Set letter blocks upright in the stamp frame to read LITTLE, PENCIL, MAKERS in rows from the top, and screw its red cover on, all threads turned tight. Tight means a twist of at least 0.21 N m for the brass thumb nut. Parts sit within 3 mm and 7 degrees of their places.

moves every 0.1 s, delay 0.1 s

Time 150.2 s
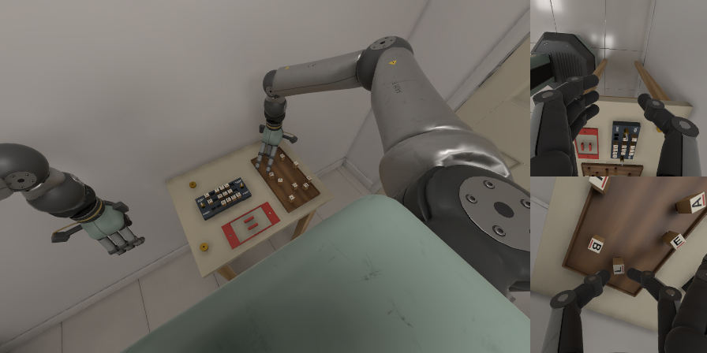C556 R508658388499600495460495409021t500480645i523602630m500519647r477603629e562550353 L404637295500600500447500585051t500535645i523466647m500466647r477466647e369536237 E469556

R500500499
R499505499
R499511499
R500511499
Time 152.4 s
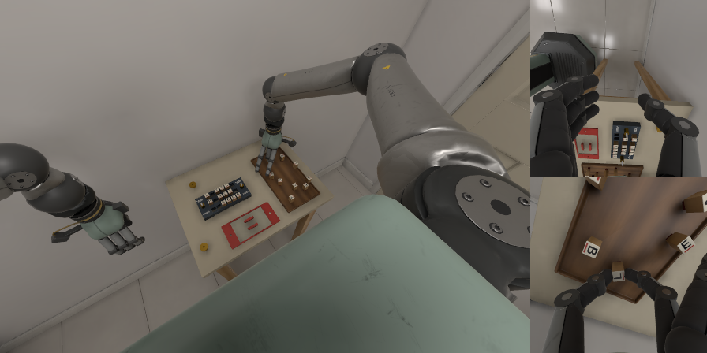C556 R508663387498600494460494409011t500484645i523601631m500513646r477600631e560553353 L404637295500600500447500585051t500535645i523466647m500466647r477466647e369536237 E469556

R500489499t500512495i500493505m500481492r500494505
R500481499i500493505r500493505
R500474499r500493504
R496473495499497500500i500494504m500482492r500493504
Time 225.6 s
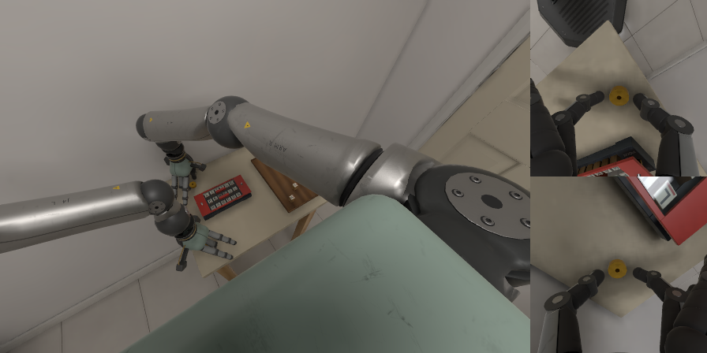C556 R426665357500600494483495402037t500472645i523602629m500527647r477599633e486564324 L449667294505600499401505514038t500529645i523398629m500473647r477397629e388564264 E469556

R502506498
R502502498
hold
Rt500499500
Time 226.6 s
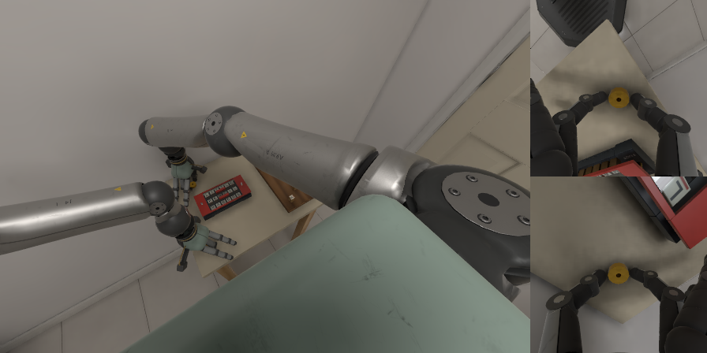C555 R426669357500600495483495402029t500475645i523602629m500522647r477599633e484567322 L449669294505600499401505514029t500524645i523398629m500477647r477397629e388564264 E469556

Rt500505500m500494500 Lt500494500m500505500
Rt500505500m500494500 Lt500494500m500505500
Rt500503499m500495498 Lt500497499m500506498
Rt500508497i500496503m500487495r500502499 Lt500492496i500503502m500514494r500503502
Rt500514495i500494505m500479491r500498501 Lt500486494i500506505m500522490r500506505
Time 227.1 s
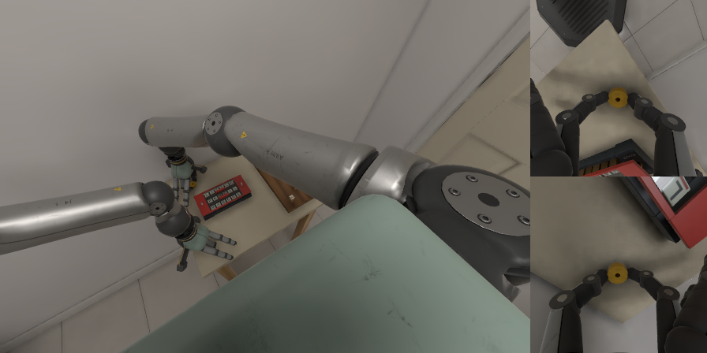C555 R426669357500600495483495402023t500478645i523602629m500518647r477599633e484567322 L449669294505600499401505514022t500520646i523398629m500480647r477397629e388564264 E469556

R503499498t500516494i500494505m500478490r500495504 Lt500485493i500506505m500522490r500508507
R503491498t500516494i500494505m500478490r500494505 Lt500485494i500506505m500522491r500506505
R503480498i500494505r500493505 Li500506505r500505503
R503469499i500493505r500493505 Li500507505r500504503
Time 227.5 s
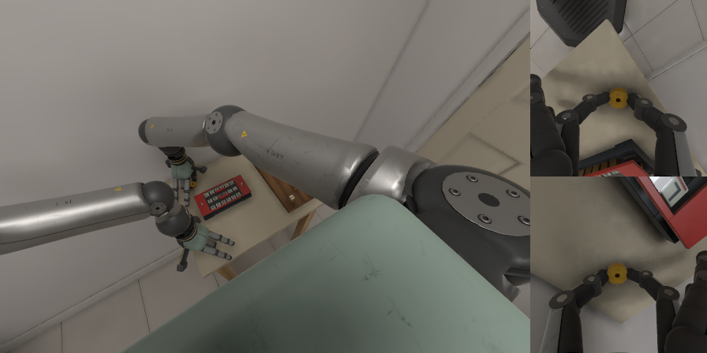C556 R426669357500600495483495402020t500479645i523597634m500516647r477596635e485566323 L449669294505600499401505514020t500519645i523403634m500482646r477406636e388564264 E469556

R504465498500499501500i500493504 L502498500i500506504
R508469498500491501500i500493504r500495503 L501490500
R514480498500479501500i500493504r500497502 L501480499i500504502
R522489497501464501500i500493504r500497501 L501471500i500504502r500501500
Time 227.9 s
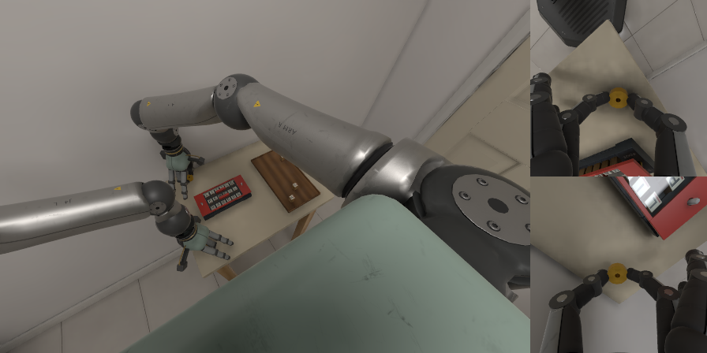C556 R427655356500600495488495401020t500479645i523587640m500516647r477588640e491555331 L449667294505600499401505514020t500519645i523411640m500482646r477411640e387563264 E469556

R529496497502452502500i500494503r500498501 L500466502i500504502r500501500
R532498497502446502500 L499471510i500505503
R532498496501446501500i500497501r500496502 L498481522i500505502r500504502
R532499496501445501500e524489513 L495490540500501500500i500504502r500506503
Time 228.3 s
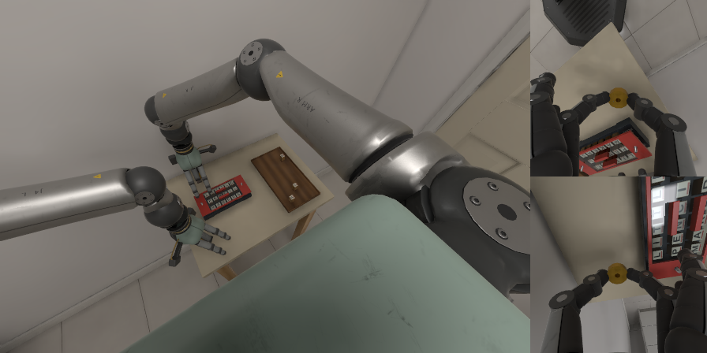C556 R438652356500600498552498414020t500479645i523580644m500516647r477585642e502544340 L448655296505600499401505514020t500519645i523416642m500482646r477412640e386556264 E469556

R531499497501446501500e527495514 L491496554
R531499498502446500500i500499501r500497501e526494512 L491499560i500503501r500505503
R532499497502445500500e527494511 L491500558r500505502
R531499496501446500500r500497501e523492508 L494502542501501501500
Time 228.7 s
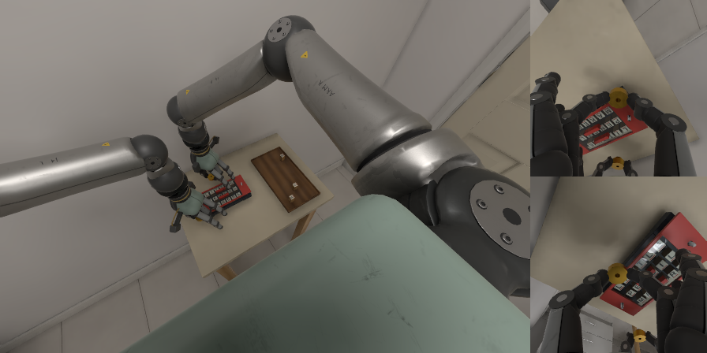C556 R452652355500600500598500481020t500479645i523579645m500516647r477581644e514539345 L445652318505600498401505515020t500519645i523420645m500482646r477418643e393553271 E469556

R532498496502444499500e525494508 L496504526
R531498496502445498500e526498508 L498503511
R531499496502446498500e525500507
R530499496502445498500e526499506
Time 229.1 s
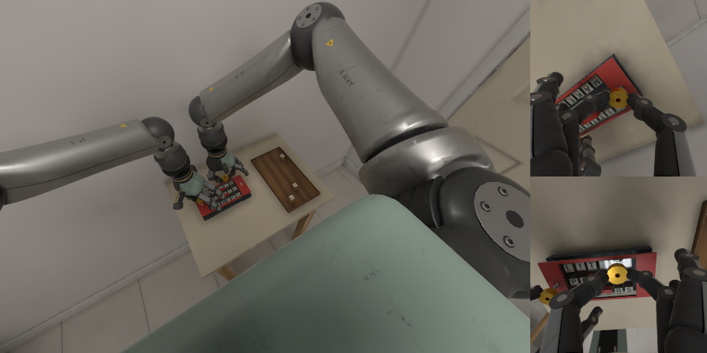C556 R463652353500600502587499550020t500479645i523578645m500516647r477578645e525536349 L443653330505600498401505516020t500519645i523423645m500482646r477422645e400553276 E469556

R529499496502447498500e522496504
R522502497501460498500e511494501
R514505498500474498500e503497500
R506504498500488499500
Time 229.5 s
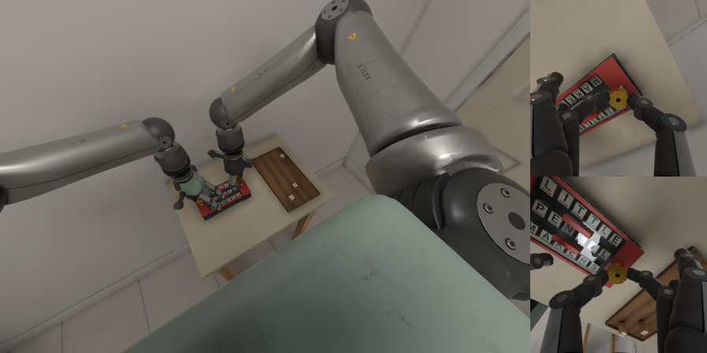C556 R476653352500600504526496597020t500479645i523578645m500516647r477578645e535534351 L443654331504600499401505516020t500519645i523423645m500482646r477422645e400553276 E469556

hold
R500499499
R501499499500500500500
hold
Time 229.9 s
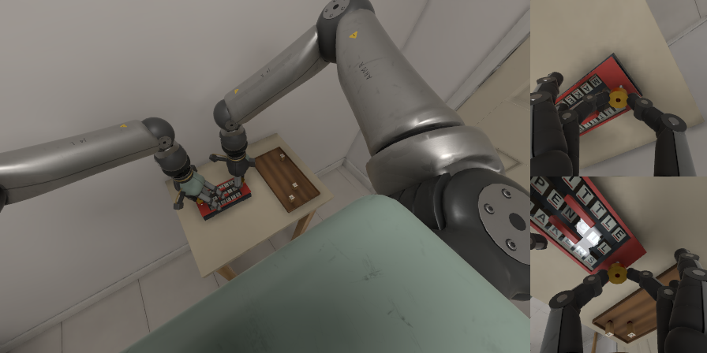C556 R479654352500600504510496599020t500479645i523578645m500516647r477578645e536534351 L443654331504600499401505516020t500519645i523423645m500482646r477422645e400553276 E469556

hold
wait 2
R499499499 L499499498
R498499499
R498499498
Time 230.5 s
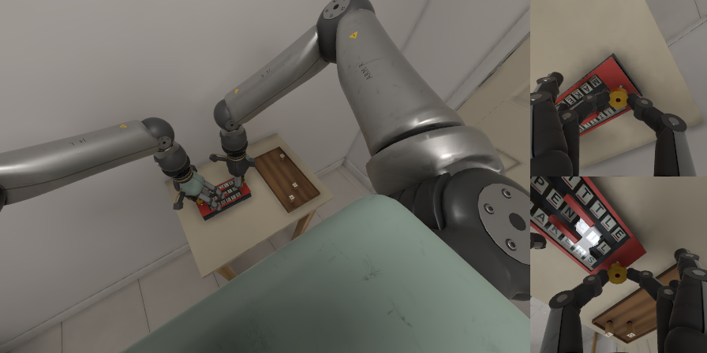C556 R478654352500600504510496599020t500479645i523578645m500516647r477578645e536534351 L442654331504600499401505516020t500519645i523423645m500482646r477422645e400553276 E469556

hold
hold
hold
R500500499501499499500 L498501498500500499500
R500501500 L496502498499501498500
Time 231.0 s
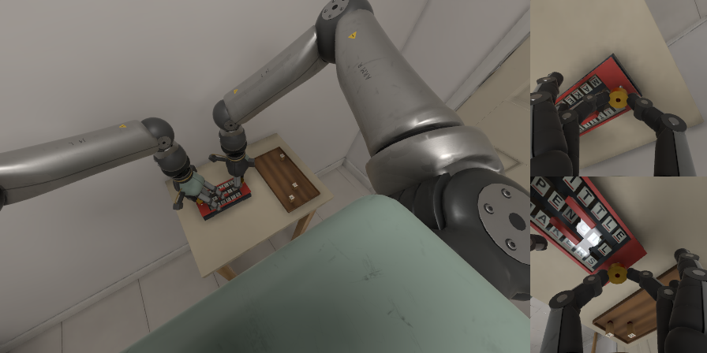C556 R478654352500600504510496599020t500479645i523578645m500516647r477578645e535534351 L442654331504600499401505516020t500519645i523423645m500482646r477422645e400553276 E469556

R499502500500500499500 L496502498
R499502499 L498502498
R500502498 L500502498
R501502499 L500502499
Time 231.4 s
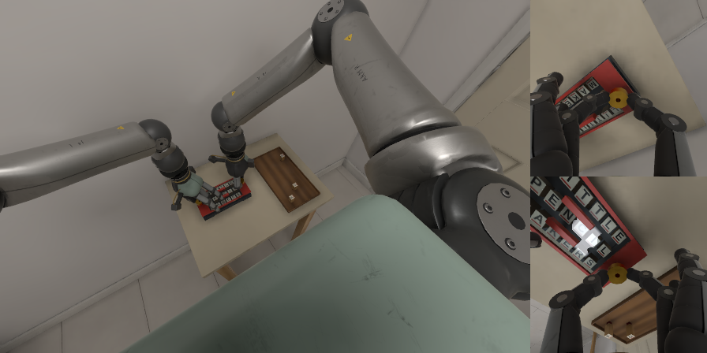C556 R478655352501600504509496599020t500479645i523578645m500516647r477578645e534535351 L441655330506600498402507517020t500519645i523423645m500482646r477422645e399554275 E469556

R501503499 L500502499
R500502499 L500503499
R499501499
hold
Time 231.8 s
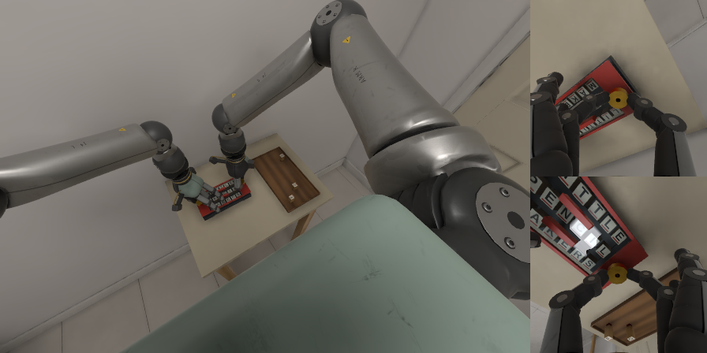C556 R478657353501600504509495599020t500479645i523578645m500516647r477578645e533536351 L441656331506600498402506517020t500519644i523423645m500482646r477422645e399555276 E469556

R500499498
hold
hold
R500499499 L500500498501500500500
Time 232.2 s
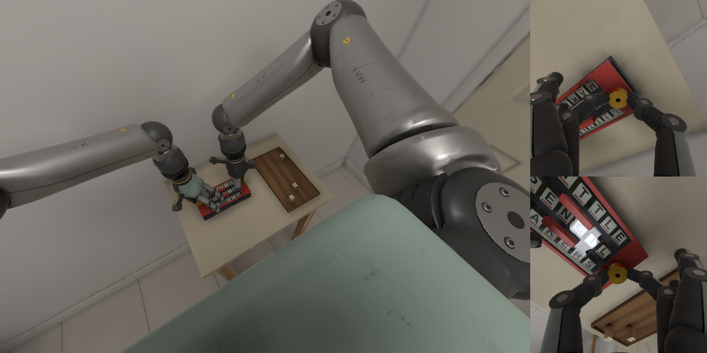C556 R478657352501600504509495599020t500479645i523578645m500516647r477578645e533536351 L441657330506600498402507517020t500519644i523423645m500482646r477422645e399555276 E469556

R500500499 L500501498501500501500
L500501498
R500501499500501500500 L500501498500501500500
R500501498500506500500 L499501498500507500500
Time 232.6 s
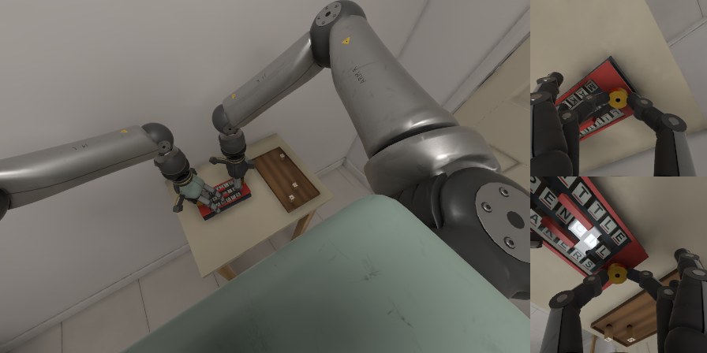C556 R478657352501600504509496599020t500479645i523578645m500516647r477578645e533536351 L442657330506600499402506517020t500519644i523423645m500481646r477422645e399555276 E469556

R499500498500514500500 L499501498501515500500
R499499498501526500500 L499501499501526500500
R499499498501537500500 L499500499500537500500e510489507
R499499498500546500500 L500500499500547500500
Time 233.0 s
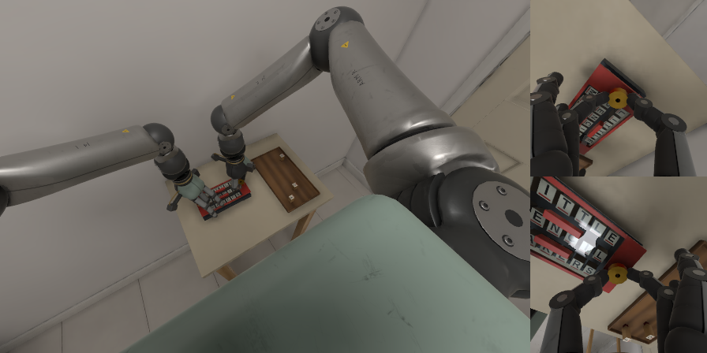C556 R478658352502600504531495595020t500479645i523578645m500517647r477578645e533538351 L441658330505600498408506538020t500519644i523423645m500481646r477422645e400554276 E469556

R499499498500551500500 L500501498500553500500
R499499498501554500500 L500501498500556500500e516483510
R499499499501553500500 L500500498501555500500
R499499499501553500500 L500500498501555500500
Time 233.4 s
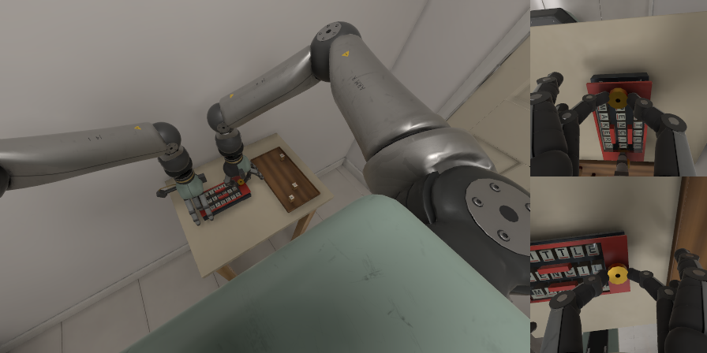C556 R478658352506600502591494541020t500479644i523578645m500517647r477578645e534544352 L441657331502600495469505595020t500519644i523423645m500481646r477422645e405547280 E469556

R499499499501554500500e502511502 L500501497500556500500
R499499499500553500500 L500501497500556500500e511492505
R499499499500554500500 L500501497500556500500e504499502
R499499499501554500500 L500501497500555500500e502500501
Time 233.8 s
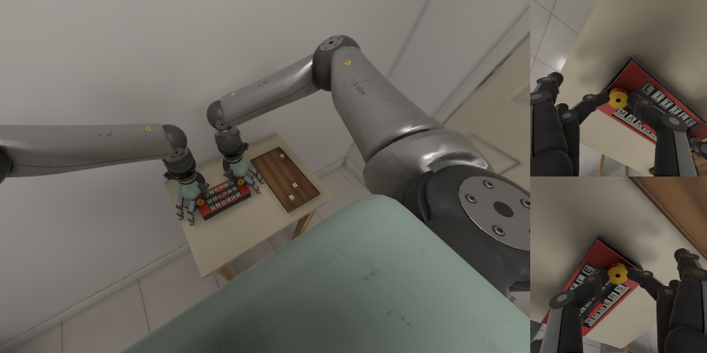C556 R477658352506600497592494462020t500479644i523578645m500517647r477578645e536549352 L441658331498600496550505586019t500520644i523423645m500482646r477422645e410541282 E469556

R499499500501553500500 L500501496500555500500e502500501
R499499500501554500500 L499501496500557500500e497502499
R499499500501552500500 L499501496500556500500
R500499500500543500500 L499501496500555500500e502493500
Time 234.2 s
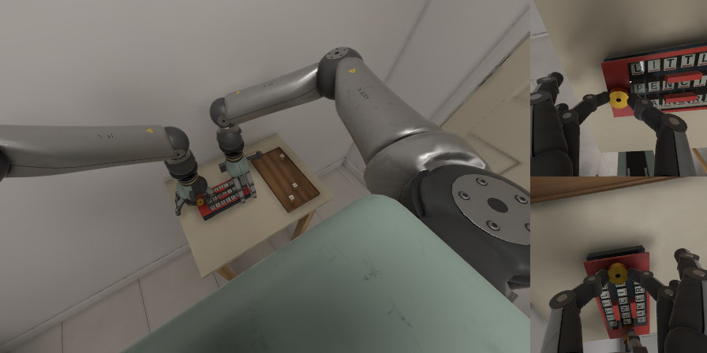C556 R477658352503600495537494407020t500479644i523578645m500517647r477578645e540555353 L442658331495600499598505521019t500520644i523423645m500482646r477422645e410540282 E469556

R500499499500532500500 L499501496500554500500e499496499
R500499499500518500500 L499501496500545499500e499496499
L499501496500534499500
L499501496500518500500
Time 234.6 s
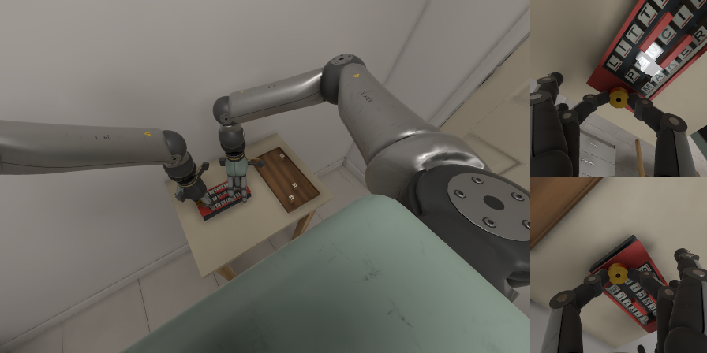C556 R477658352501600494497494400020t500480644i523578645m500517647r477578645e543558353 L442658331496600503587505450020t500520644i523423645m500482646r477422645e411537282 E469556

hold
hold
R500499499504499499500t500511496m500482493 L498500497498500498500t500489497m500517494
R500499499506499500500t500504499m500494498 L497500497497499496500t500496499m500506498
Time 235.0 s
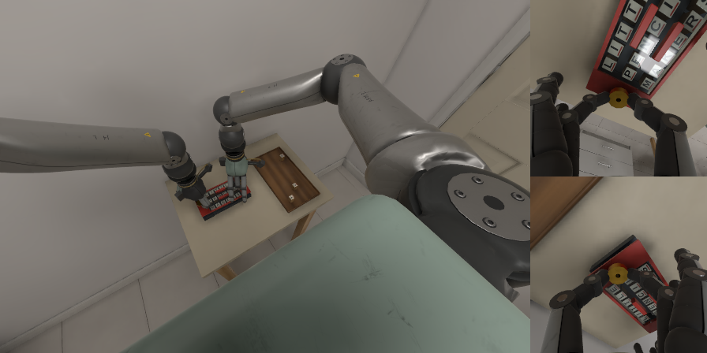C556 R477658352501600494497494400020t500480644i523578645m500517647r477578645e543558353 L442658331496600503581505442020t500520644i523423645m500482646r477422645e411535282 E469556

R500498499504497500500t500499500m500500501 L498500497497496496500t500500499m500499500
R501498499502492500500m500501500 L498500497499491499500t500500499
R500499499501480500500t500499500 L499500498500480500500t500500499m500499500
R500499499500468500500t500499500 L500499498500467500500t500501500
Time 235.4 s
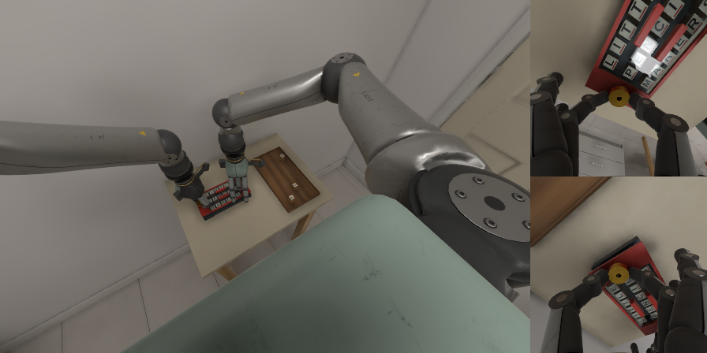C556 R477658352501600500504500400024t500478645i523578645m500520648r477578645e543557353 L441658330500600500584500446023t500522645i523423645m500480646r477422645e410537281 E469556

R500499498500457499500t500497500m500501499 L500499498500455500500t500502500m500497500
R500499498500449499500t500493500i500508496m500506499r500508496e494489500 L501499499500447500500t500505500i500492496m500495500r500492496
R500499499499446500500t500493500i500514492m500506499r500516491 L500499499500445500500t500505500i500486492r500486493
R500499499499444500500t500496500i500517489m500504500r500516490 L500499499500443500500i500486492r500486492
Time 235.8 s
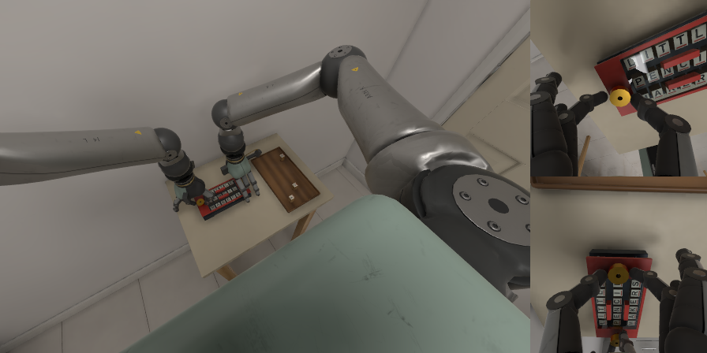C556 R477658352502600500560499420029t500475645i523579645m500522647r477580644e542554353 L441658330500600500600500507029t500525645i523421644m500478646r477421644e406542280 E469556

R500499498499445500500t500499500i500516489m500501500r500515490e493488500 L500499499500443500500t500501500i500487492r500487491
R500499498500444500500t500501500i500511491r500510493 L501499499500443500500i500490493r500488491
R500498498500444500500i500507494r500507495 L501500499499443500500i500491494
R500499499500445500500 L501500499499443500500i500493495r500495496
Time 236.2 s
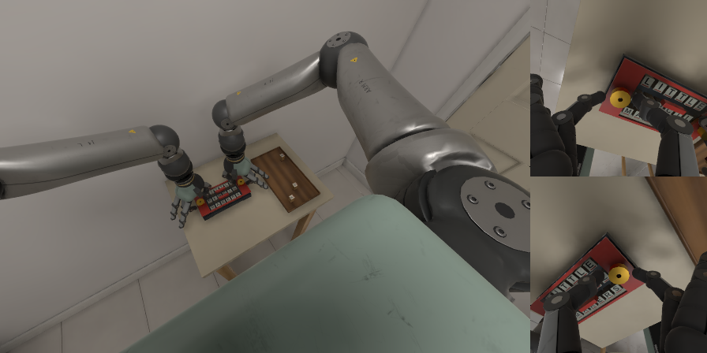C556 R477658352501600500600499492037t500472645i523600632m500526646r477600632e540548353 L441657330500600500560499580034t500528645i523404635m500475646r477403634e402550278 E469556

R501500499499445500500i500504496e492487499 L500499499500443500500r500498498e498514499
R501499499499445500500i500504496r500502498 L500499499500443500500
R500498499500445500500 L500499499500444500500
R500499498500447500500 L500500499500444500500i500498498e501506500
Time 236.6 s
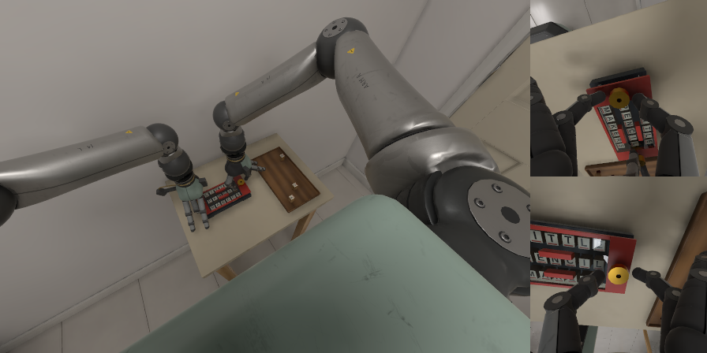C556 R478658352501600499565500576036t500472645i523598633m500526646r477601631e537542352 L442658330501600500467500595034t500527645i523399631m500475646r477398629e400557276 E469556

R500499499500455500500 L500499499500443501500i500498498
R500500499499467500500i500504496 L500499499499445501500e504500503
R500499499499482500500 L500500498499453500500
R500499499500494500500 L500498500500465500500e502499502
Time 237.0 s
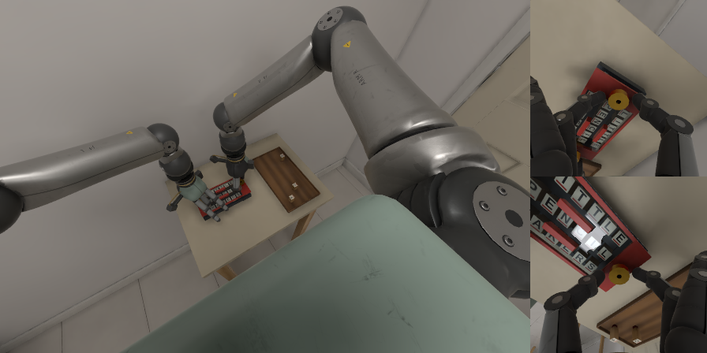C556 R478658352501600499514501599036t500472645i523598633m500526646r477601631e534538352 L442658330500600500412500548034t500527645i523399631m500475646r477398629e400559276 E469556

L500499498500480500500
Ri500504496
hold
hold
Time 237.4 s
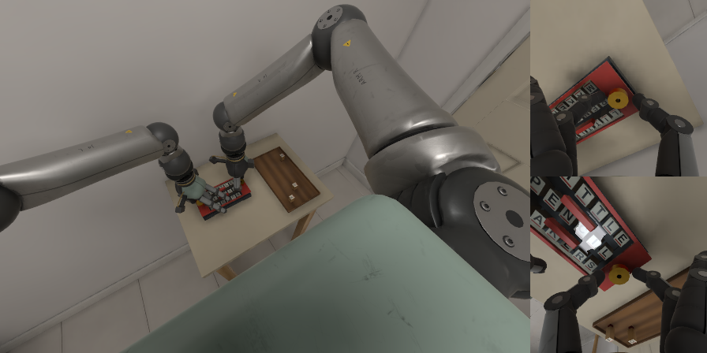C556 R478658352501600499509501600036t500472645i523598634m500526646r477601631e534538351 L442657330500600500401500517034t500527645i523399631m500475646r477398629e400558276 E469556

R501499500t500503500i500505495m500497500r500502498 L500500500t500497500i500498498m500503500
R501500500501500500500t500505500m500495500 L501500501500500499500t500495500m500505500
L501500500
R500499499t500505500m500495500 Lt500496500m500505500
Rt500505500m500495500 Lt500496500m500505500
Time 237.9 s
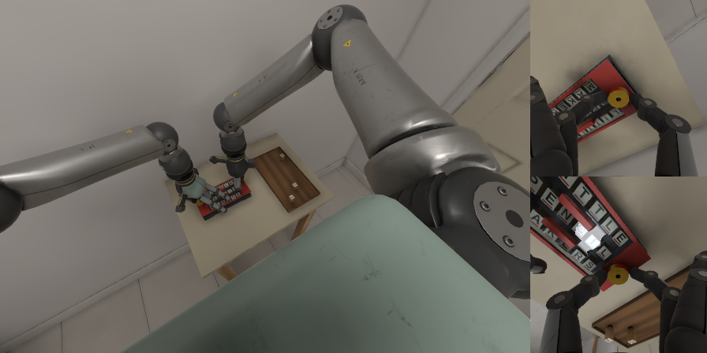C556 R478658352501600500509500600029t500476645i523598633m500522646r477600631e534538351 L442658331501600500401501517027t500524645i523400631m500479646r477398629e400559276 E469556

Rt500505500m500495500 Lt500496500m500499500
R500499499500499500500t500499500m500498500 Lt500497499i500498498m500506498r500501501
R500499499500500500500t500504499i500504497m500494498r500502498 L500500498500501500500t500493497i500501501m500513495r500505504
R500499499500507500500t500509497i500501499m500487495r500499501 L500500498500507500500t500489496i500505504m500519493r500506505
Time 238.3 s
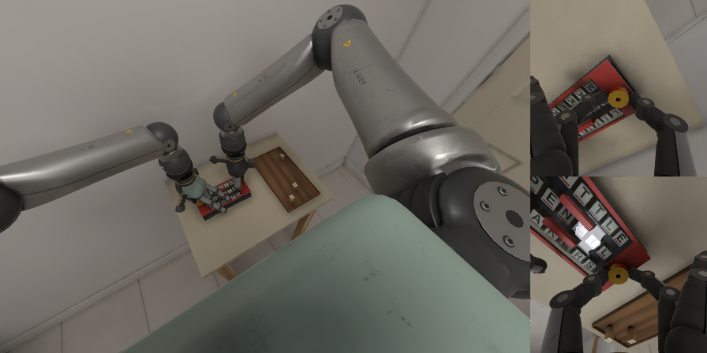C556 R478658352501600500508500600023t500478645i523598633m500519647r477600631e534538352 L442658331501600500401501517024t500522645i523400631m500479647r477398629e400559276 E469556

R500499499500516500500t500513495i500497502m500482493r500495504 L500499498500515500500i500507505r500506505
R500499499500527500500i500494505m500483493r500493505 L500499498500526500500i500507505r500506505
R500499499501537500500t500513496i500494505r500493505 L500499498501537500500i500507505r500507505
R500499499501545500500i500493505r500493505 L500499498501546499500i500507504r500507505e504484504
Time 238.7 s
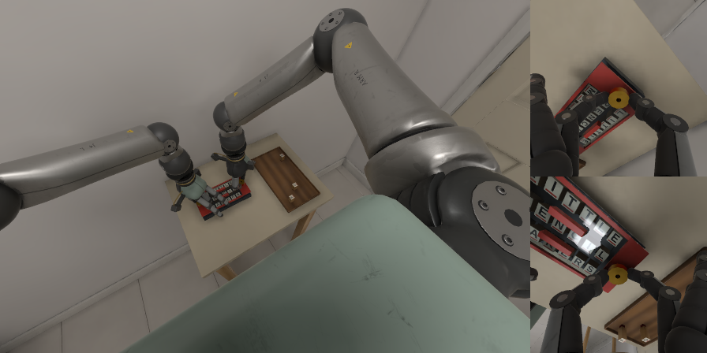C556 R478658352501600499532500595021t500479645i523596634m500517646r477595635e536540352 L442658331501600499408501539022t500521644i523407637m500481646r477404635e401557277 E469556

R500499499501551501500t500512496r500493504 L500499498500551499500i500507504r500507504
R500499499501553501500r500493504 L499499498501553500500t500489496i500506503r500507504
R500499499500553500500i500495503r500494503e503511501 L499499498501553500500i500506503r500507504
R499499499500554500500i500495503r500494503 L499499498501554499500i500506503r500507504
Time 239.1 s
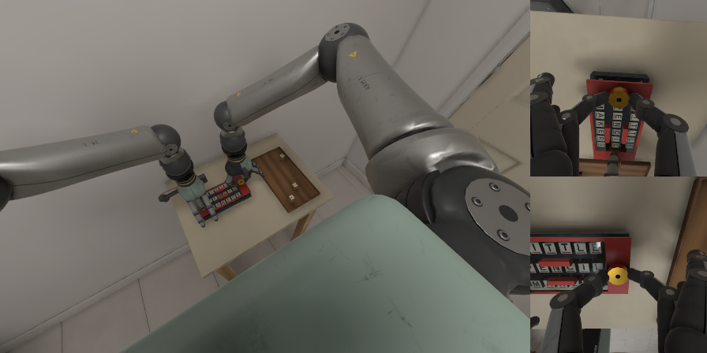C556 R478658352500600500587500550021t500479645i523589639m500517646r477586641e539545353 L442658331501600499457501590022t500521644i523415642m500482646r477413641e402551278 E469556

R499499499501554500500i500495503r500494503 L499499498501553499500
R499498499501554500500i500496502r500494503 L499499498501554500500i500504502r500504502
R500498500501553500500 L499499499501553500500
R500499500501554500500e501511500 L499499499501553499500
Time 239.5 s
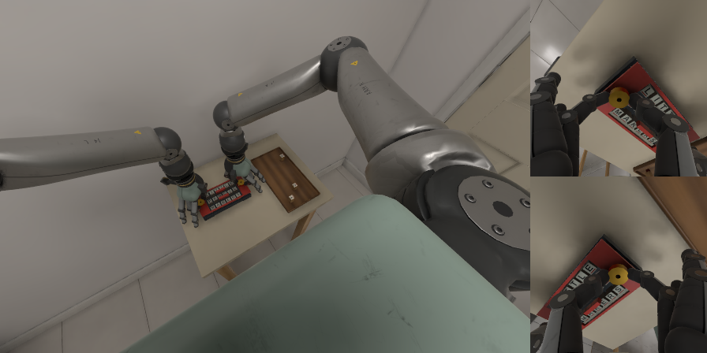C556 R478659352501600500596499471021t500479645i523584643m500518646r477580644e541551353 L442658330501600500536500593022t500522644i523421644m500482646r477420644e405544280 E469556

R500499500501553501500i500497501 L499499499501553499500e505493502
R499498500500553501500 L499499499501553500500r500502501e501501501
R499499500500552500500 L499499499501552500500
R500499500501543500500i500497501m500482493 L499499499501543499500e500500500
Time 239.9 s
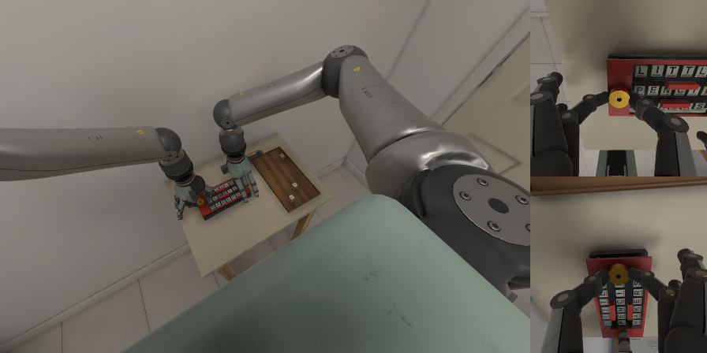C556 R478658352501600500554500416021t500480645i523581644m500518646r477578645e543554353 L442658330501600499588499547022t500522644i523422645m500482646r477421645e407541281 E469556

R500498499501532500500 L500499499500532500500
R500498499500518500500 L500499499500518500500
R500499500500506500500
hold
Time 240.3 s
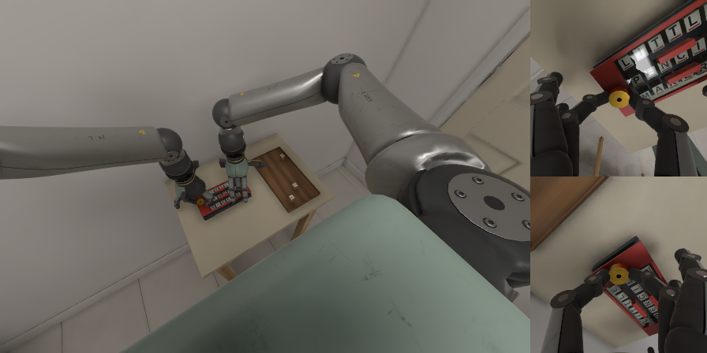C556 R477658352501600500498500400021t500480645i523578645m500519646r477578645e543558353 L442658330501600499600499490022t500522644i523422645m500482646r477422645e409539281 E469556

hold
Rt500505498m500491497 Lt500494498m500508497
Rt500501500m500499500 L500499499500499500500t500499500m500501500
R500498499500496500500t500499500m500501500 L500499499500497500500t500501500m500499500
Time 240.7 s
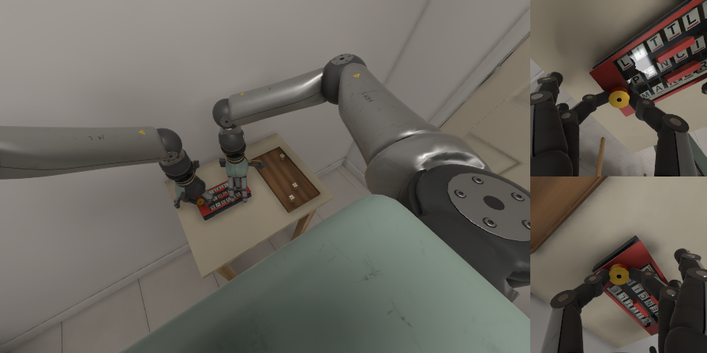C556 R477658352501600500497500400021t500480645i523578645m500519646r477578645e543558353 L442658331501600499599499490022t500522644i523422645m500482646r477422645e408539281 E469556

R500498499500491500500t500499500 L500499499500492500500
R500499498500480500500t500499500 L500499498500480500500t500501500m500499500
R500499498500468500500t500498500m500500499 L500498498500468500500t500501500
R500498498500456500500t500494500i500502499m500504500r500502499 L500498499500457500500t500503500m500497500
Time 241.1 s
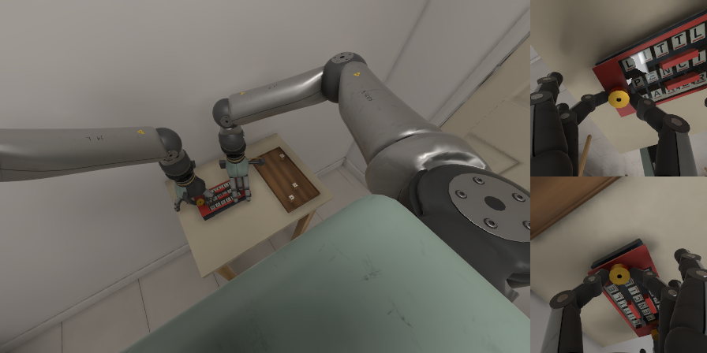C556 R477658352501600500519500402025t500479645i523578645m500521647r477578645e543557353 L442658330501600499599499512026t500523645i523422645m500480646r477422645e407541281 E469556

R500498498500449500500t500493500i500512494m500505500r500513493e493488501 L500499499500449500500i500493496m500496500r500493496
R500499498500445500500t500495500i500517491m500504500r500516491 L500500499499445501500i500486492m500496500r500486492
R500499498500444500500t500498500i500516490m500501500r500516490 L500499498499444501500i500484491r500485491
R500499499500445499500i500512491r500512491 L501498499500445501500t500501500i500484490r500485490
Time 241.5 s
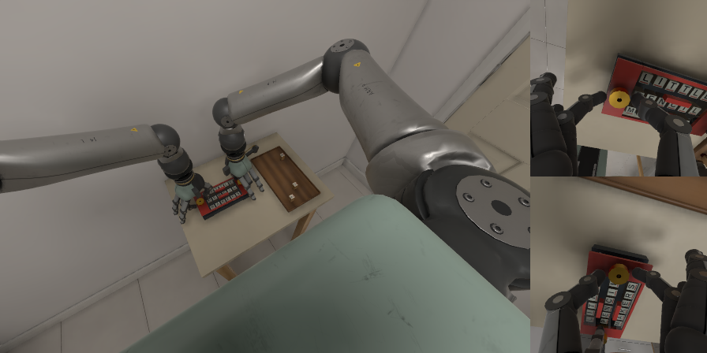C556 R478657352501600500576499435035t500473645i523588640m500526647r477588640e542551353 L442657330501600499571500570031t500526645i523416642m500476646r477416642e403547279 E469556

R501499499500445499500i500509493r500509493 L500500499500445500500i500489492m500499500r500489492
R501499499500444500500r500506495e493486499 L500500499499444500500t500501500i500493494r500491493
R500499499500444500500i500503497 L500499499499444500500i500496496
R500499499500444500500i500501499 L500499499499444501500
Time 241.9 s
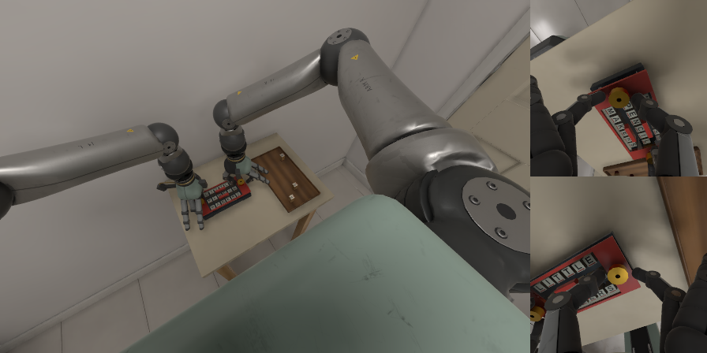C556 R478658352501600500597499523035t500473645i523602630m500526647r477601630e540547353 L442657330502600499484501599034t500527645i523400631m500475646r477400631e401555277 E469556

R500500498499445500500i500501499r500501499 L500500499499446501500e501509499
R500499499499444499500i500504497 L501499500500445501500i500499499e502503501
R500499499500446499500i500503497 L500499499500446501500e502498502
R500499499500455500500i500501499 L500499498499454500500
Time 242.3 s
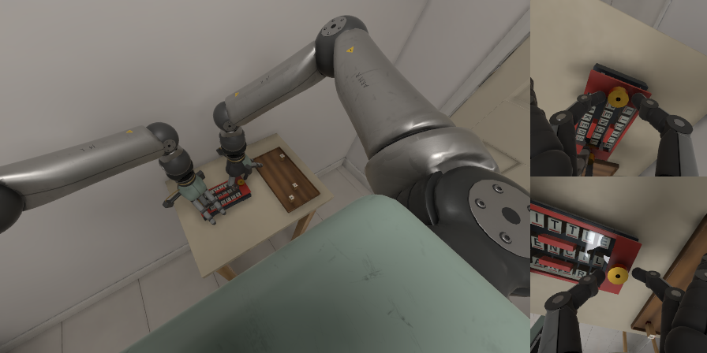C556 R478658352501600500549500587035t500473645i523602630m500525647r477602629e537542352 L442658331501600500417501556034t500527645i523398629m500475646r477398630e401559276 E469556

R500499498500466500500 L500499498500466500500
R500498499500481500500 L500500498500482500500
R500499499 L500499499500494500500
hold
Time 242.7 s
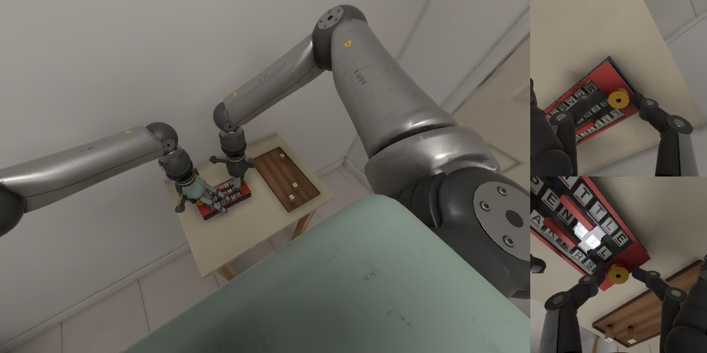C556 R478658352501600500509500600035t500473645i523602629m500525647r477602629e535538352 L442658330501600499401501517034t500527645i523398629m500475646r477398630e400560276 E469556

hold
Rt500502500m500498500 Lt500498500m500501500
R500500498t500505500m500495500 L500500500t500495500m500505500
Rt500505500
Rt500505500m500495500 Lt500495500m500505500
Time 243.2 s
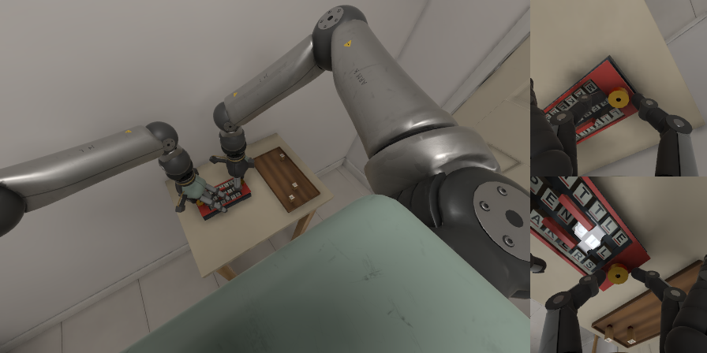C556 R478658352501600500509500600032t500474645i523602629m500524647r477602629e535538352 L442658331501600499401501517031t500526645i523398629m500476646r477398630e400560276 E469556

Rt500505500m500495500 Lt500495500m500505500
R500499499t500505500m500495500 Lt500499500m500501500
R500499499500499500500t500502499m500496499 Lt500496499i500501501m500507498r500501501e502497502
R500499499500500500500t500506497i500497503m500490496r500496503 Lt500492497i500504503m500513495r500505504
